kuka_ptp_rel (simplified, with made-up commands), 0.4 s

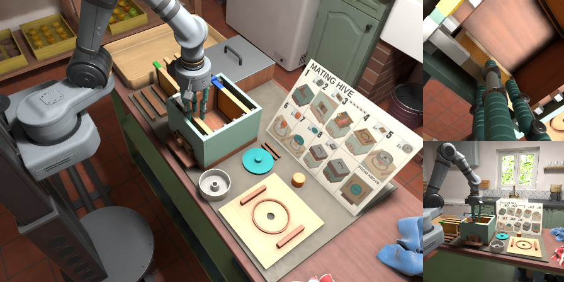R joints -13 46 15 126 -12 46 -138, 449 -118 179, 0 1 -100, 100 4 0, 33. Torso joints 808. Camera 85 -747 942, 35 52 -78, 83 -56 0

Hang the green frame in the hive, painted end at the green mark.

PTP_REL {A1 -2.13, A2 -4.09, A3 -7.42, A4 -4.95, A5 -4.74, A6 14.65, A7 2.46}
